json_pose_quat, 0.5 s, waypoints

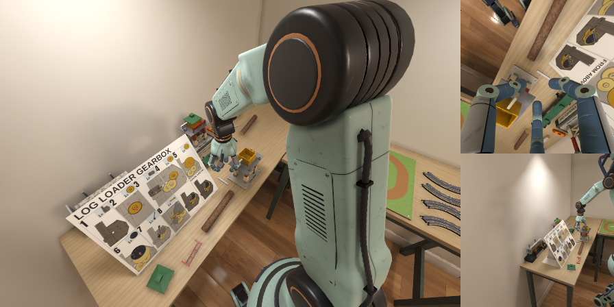R 426 -4 176, -2 -2 -100, 88 47 -3, 43, tips 0 -29 147, 26 15 146, -26 15 146. Base. Camera 42 174 719, 59 -31 -74, -46 -89 0
{"arm": {"position": [0.426, -0.004, 0.176], "rotation": [0.005, -0.515, -0.857, 0.015], "gripper": 0.043, "thumb": [0.000, -0.029, 0.147], "index": [0.026, 0.015, 0.146], "middle": [-0.026, 0.015, 0.146]}, "base": [0.000, 0.000, 0.000]}

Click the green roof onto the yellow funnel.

{"arm": {"position": [0.350, 0.167, 0.142], "rotation": [0.004, -0.460, -0.888, 0.011], "gripper": 0.041, "thumb": [0.000, -0.028, 0.146], "index": [0.025, 0.014, 0.146], "middle": [-0.025, 0.014, 0.147]}}
